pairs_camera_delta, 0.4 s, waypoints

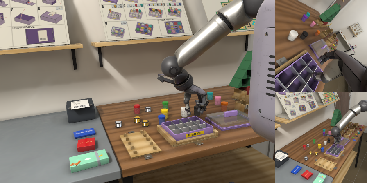R 208 71 777, 7 96 26, 93 -16 34, 36, tips 13 15 104, 20 64 106, 6 64 105, -8 34 56. Base. Camera 367, -7 -96 -26

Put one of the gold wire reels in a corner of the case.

position x=-1 y=-4 z=-1 rotation rx=-0.2 ry=-0.1 rz=+0.6 grip=+1 thumb thumb_x=+0 thumb_y=-1 thumb_z=+0 index index_x=+0 index_y=+0 index_z=+0 middle middle_x=+0 middle_y=+0 middle_z=+0 ring ring_x=+0 ring_y=+0 ring_z=+0
